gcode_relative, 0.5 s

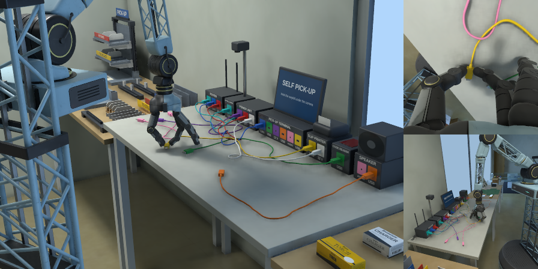R 539 -33 31, -5 -4 -100, 61 -79 0, 12, tips 0 -20 175, 30 107 170, 0 15 176, -30 105 171. Base. Camera -932 -1194 705, 78 53 -33, 55 -83 -4

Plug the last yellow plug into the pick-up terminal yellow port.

G91 G1 X-0.4 Y0.0 Z41.4 A0.0 B0.2 C0.0 S0.0
M100 (thumb) 0.0 1.2 -0.7
M100 (index) 0.0 -8.2 4.5
M100 (middle) 0.0 -1.1 -0.2
M100 (ring) 0.0 -5.7 2.6
